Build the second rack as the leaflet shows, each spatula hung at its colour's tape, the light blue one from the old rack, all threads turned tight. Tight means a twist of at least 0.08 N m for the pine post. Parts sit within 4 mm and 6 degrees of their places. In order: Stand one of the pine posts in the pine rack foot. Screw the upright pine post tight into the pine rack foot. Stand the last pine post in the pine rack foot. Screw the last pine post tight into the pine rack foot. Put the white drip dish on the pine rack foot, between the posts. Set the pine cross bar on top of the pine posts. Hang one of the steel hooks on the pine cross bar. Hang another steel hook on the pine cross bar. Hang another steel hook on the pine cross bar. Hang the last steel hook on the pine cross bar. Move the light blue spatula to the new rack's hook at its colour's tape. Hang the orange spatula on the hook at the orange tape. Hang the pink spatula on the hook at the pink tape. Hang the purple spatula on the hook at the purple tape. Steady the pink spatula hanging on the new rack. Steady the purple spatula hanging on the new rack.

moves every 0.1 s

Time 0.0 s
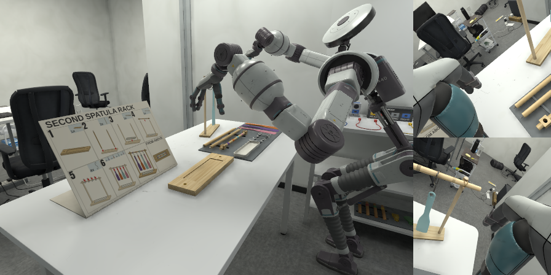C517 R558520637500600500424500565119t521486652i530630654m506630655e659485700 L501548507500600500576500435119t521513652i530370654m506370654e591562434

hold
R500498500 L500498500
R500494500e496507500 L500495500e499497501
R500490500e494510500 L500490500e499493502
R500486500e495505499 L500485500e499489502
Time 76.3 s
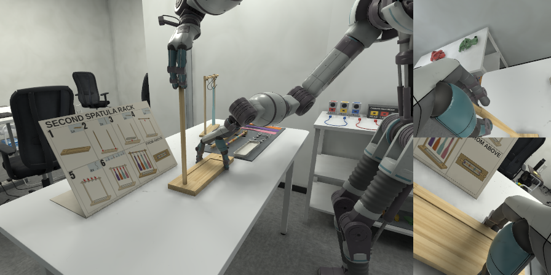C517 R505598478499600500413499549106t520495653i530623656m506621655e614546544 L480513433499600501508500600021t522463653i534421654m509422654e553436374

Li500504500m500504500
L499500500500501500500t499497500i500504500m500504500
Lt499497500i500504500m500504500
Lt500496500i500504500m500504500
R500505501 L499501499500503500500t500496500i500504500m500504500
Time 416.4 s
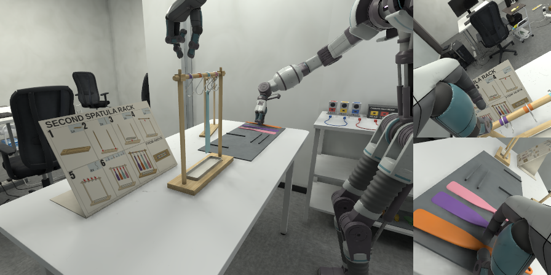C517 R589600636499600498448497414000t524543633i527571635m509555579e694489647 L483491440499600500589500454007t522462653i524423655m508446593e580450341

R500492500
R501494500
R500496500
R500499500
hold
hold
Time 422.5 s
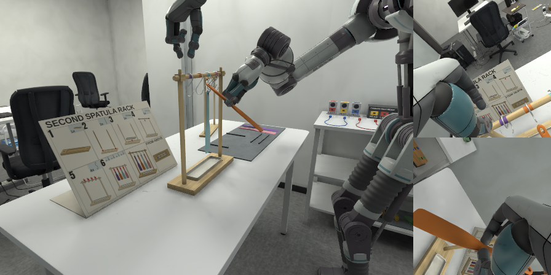C517 R517532444451585520451492413000t524543633i527571635m509555579e594523556 L483491440499600500589500454007t522462653i524423655m508446593e580451341

hold
hold
R497500502502502499500
R494500503504503498500
R493501503504503498500t502507497
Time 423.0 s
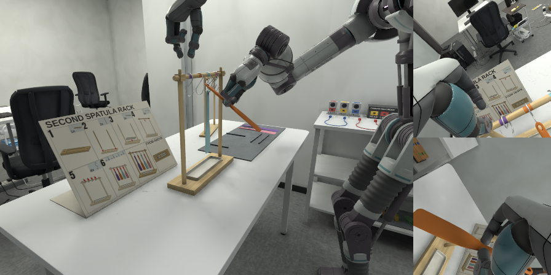C517 R516532445453585525448496414000t524543633i527571635m509555579e593522555 L483491440499600500589500454007t522462653i524423655m508446593e580451341

R493502503
R494502503
R495501504
R496503503
R497505502
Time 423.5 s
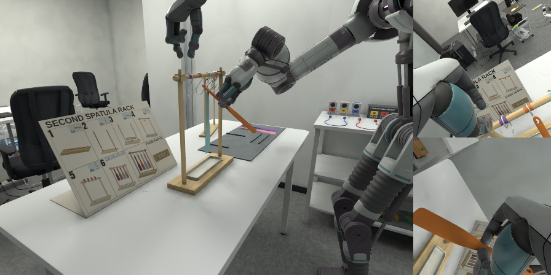C517 R513534447454585526447497415000t525543633i527571635m509555579e592521555 L483491440499600500589500454007t522462653i524423655m508446593e580451341

R498506501
R498506501
R498506501
R498506502
R497507502502500502500
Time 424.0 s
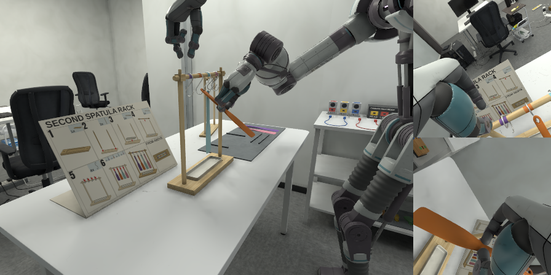C517 R512537447454585526447498415000t525543633i527572635m509555579e593522555 L483491440499600500589500454007t522462653i524423655m508446593e580451341

R496508502503500505500
R495509502504500508500
R494511503506500510500
R494511504507500511500
R494510504506499512500
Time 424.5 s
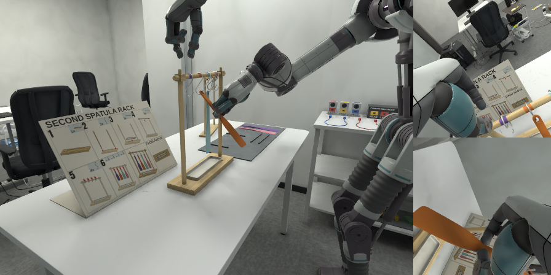C517 R508542449441573534448497415001t525542633i527572636m509555579e595523556 L483491440499600500589500454007t522462653i524423655m508446593e580451341

R493510504506499512500
R492510505506500512500
R492509505506500512500e502501503
R492509505507500511500
R491507505507500511500
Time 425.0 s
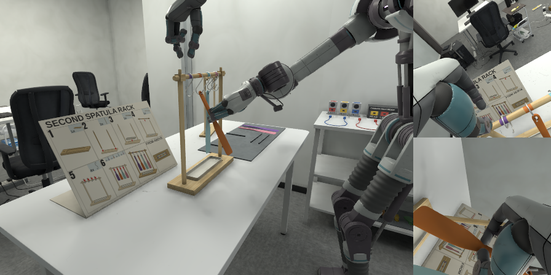C517 R503546452427554542449497414001t525542633i527572636m509555579e596525558 L483491440499600500589500454007t522462653i524423655m508446593e580450341

R491508505506500512500
R491507505506499512500
R491507505506499512500
R490505506506500512500
R490505506507500511500
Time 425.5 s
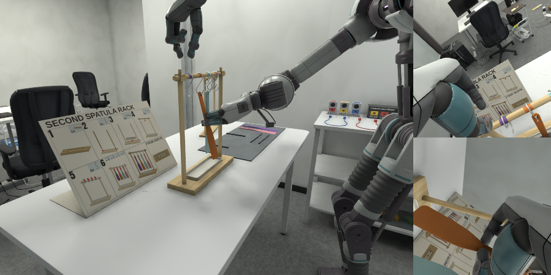C517 R497549456417531546450495414001t525542633i527572636m509555579e598527558 L483491440499600500589500454007t522462653i524423655m508446593e580451341

R489503506506500510500e499498500
R490503504505500509500e498498500
R495501503503500506500
R499501501
hold
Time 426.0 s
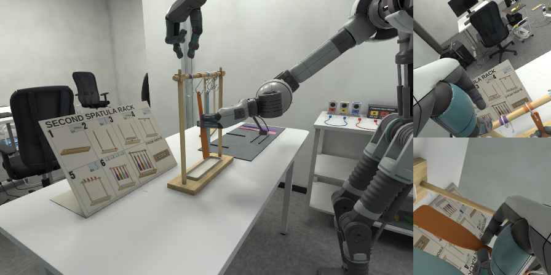C517 R494549457414519548450495413001t525542633i527573636m509555579e598527558 L483491440499600500589500454007t522462653i524423655m508446593e580451341

hold
hold
hold
R500501500
R500502500
R500503500
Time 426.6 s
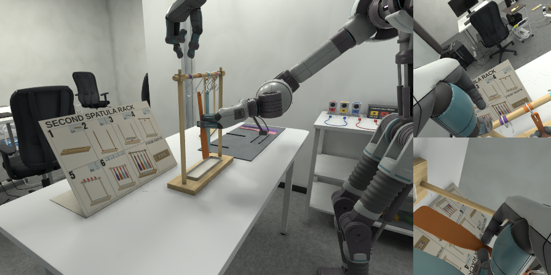C517 R494549457414519548451495413001t525542633i527573636m509555579e598527558 L483491440499600500589500454007t522462653i524423655m508446593e580451341

R500500500
Rt502508497i502490495
hold
hold
hold
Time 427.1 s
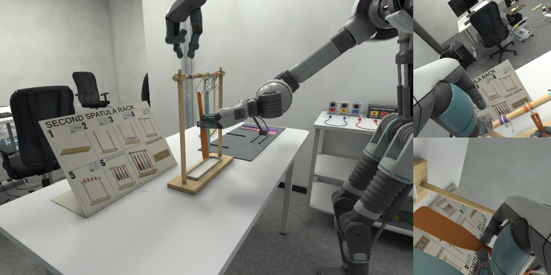C517 R494549457414519548450495413002t525542634i527572636m509555579e598527558 L483491440499600500589500454007t522462653i524423655m508446593e580451341

hold
hold
hold
R500501500
R500502500
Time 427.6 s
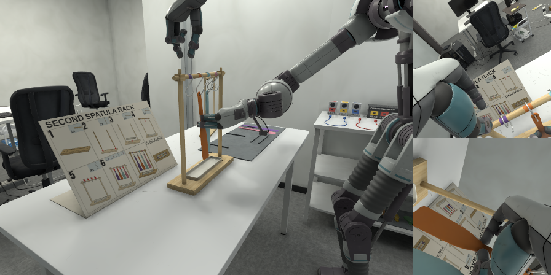C517 R494549457414519548450495413002t525542634i527572636m509555579e598527558 L483491440499600500589500454007t522462653i524423655m508446593e580451341

R500503500
R500500500
hold
hold
hold
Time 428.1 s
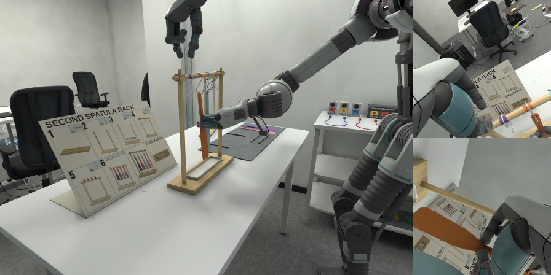C517 R494549457414519548451495413002t525542634i527572636m509555579e598527558 L483491440499600500589500454007t522462653i524423655m508446593e580451341

hold
hold
hold
R500501500
R500502500
R500503500
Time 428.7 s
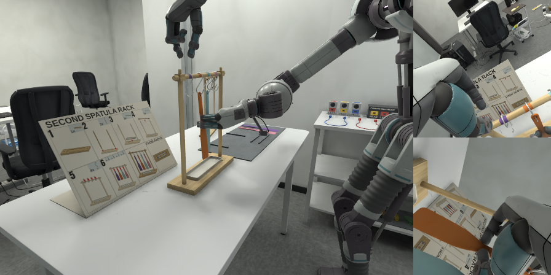C517 R494549457414519548450495413002t524542634i527572636m509555579e598527558 L483491440499600500589500454007t522462653i524423655m508446593e580451341

R500500500
hold
hold
hold
hold
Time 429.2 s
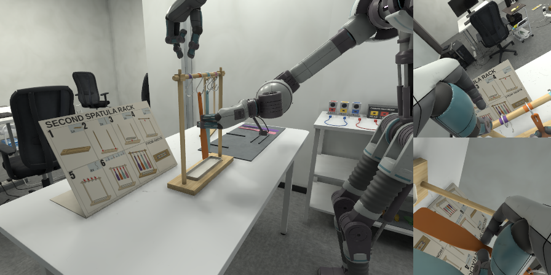C517 R494549457414519548450495413002t524542634i527572636m509555579e598528558 L483491440499600500589500454007t522462653i524423655m508446593e580451341

hold
Rt501507497i501493496
Rt500503499i500497499
Rt500499500i500501500
hold
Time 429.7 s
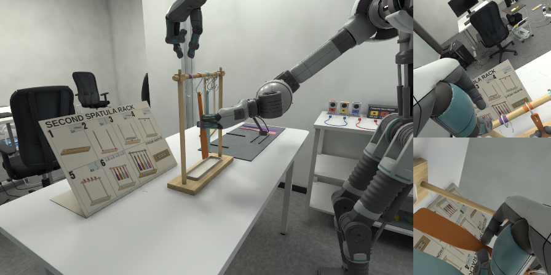C517 R494549457414519548450495413003t524541634i527573636m509555579e598528558 L483491440499600500589500454007t522462653i524423655m508446593e580451341

Rt500499500
Rt500499500i500501500
Rt500497500i500503500
Rt500494500i499507500m500499503
Rt500493499i499508499m500500507
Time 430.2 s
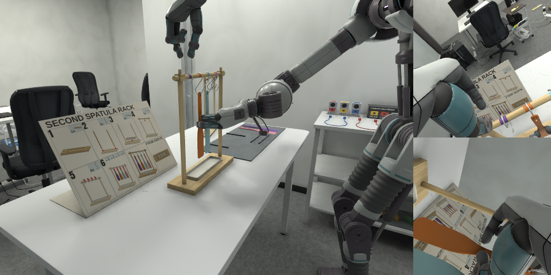C517 R494549457414519548450495413008t524537634i527577636m509555579e598528558 L483491440499600500589500454007t522462653i524423655m508446593e580451341

Rt500496499m500500507
Rm500500508
Rm500500507
hold
Rm500500503
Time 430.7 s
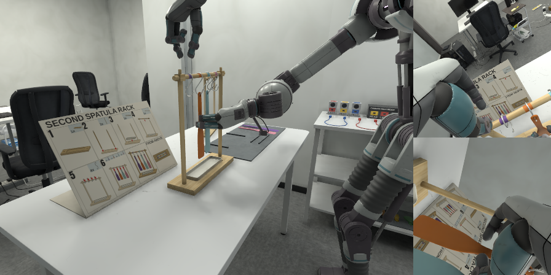C517 R494549457414519548450495413015t524533633i526583635m509555591e598528558 L483491440499600500589500454007t522462653i524423655m508446593e580451341

hold
R503499498
R507499496
R509498495
R508498496
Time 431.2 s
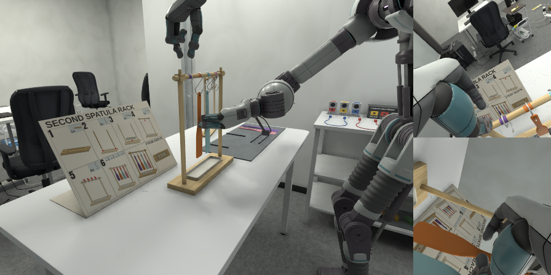C517 R496549456414519548451495413015t524533633i526583635m509555593e599528557 L483491440499600500589500454007t522462653i524423655m508446593e580451341

R508498496
R508499496
R505500497
hold
R500500500
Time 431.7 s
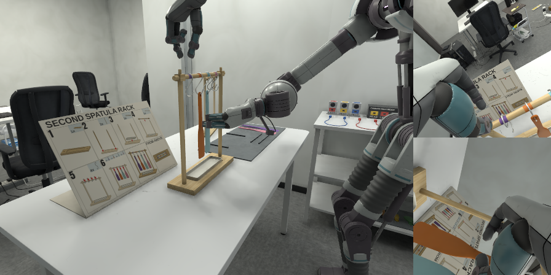C517 R499548454414519548451495413015t524533633i526583635m509554593e600529557 L483491440499600500589500454007t522462653i524423655m508446593e580451341

hold
hold
hold
hold
R513497493t500501500i500499500
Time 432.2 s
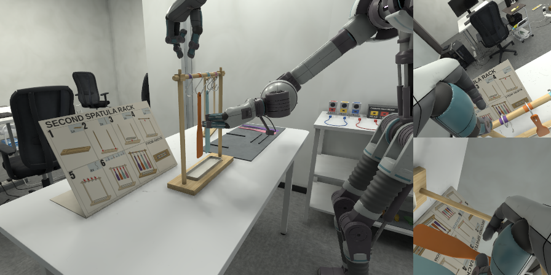C517 R499548454414519548450495413015t524533633i526583635m509554593e600529557 L483491440499600500589500454007t522462653i524423655m508446593e580451341

R526495488500500499500e503504497
R535495498499500495500t500503499i500497499m500500499e506505507
R535497516497501490500t500501500i500499500m500500501e511505522
R531502534495501486500i500499500m500500501e515503535
R524505546495501484500t500503499i500497499m500500498e516499544
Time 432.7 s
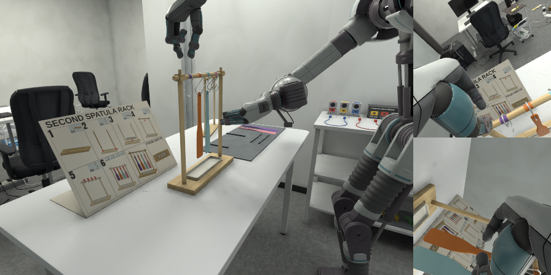C517 R516547458418532547450498413012t524535633i526581635m509554593e604532565 L483491440499600500589500454007t522462653i524423655m508446593e580451341

R520507552495502484500t500499500i500500501m499500500e517496547
R519507552495502484500t500502500i500498500m500500499e519494546
R518506551495502485500t500500501i500501501m500500501e520491546
R519506551495502485500e522489546
R519508551494502485500i500501500m500500501e524488546
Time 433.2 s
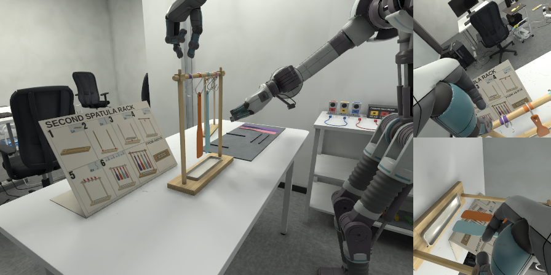C517 R527552485432558544449505414010t524537633i526580635m508554592e615528590 L483491440499600500589500454007t522462653i524423655m508446593e580450341

R518507552494502486500e525486546
R517508553495502487500e527483546
R517508552495502488500e529481545
R517508552494502488500
R518509552494502488500
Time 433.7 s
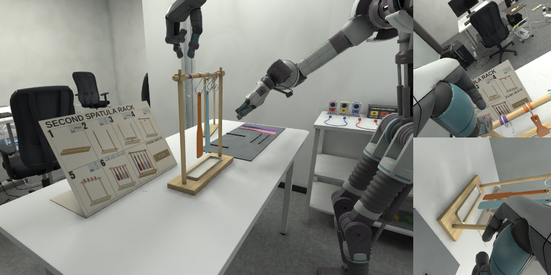C517 R538557513448576539448508415010t524537633i526580635m508554593e630519615 L483491440499600500589500454007t522462653i524423655m508446593e580451341

R518508553494502488500
R517509553493502488500
R516509553493502489500
R517510552493501489500e535468533
R517510552493501489500
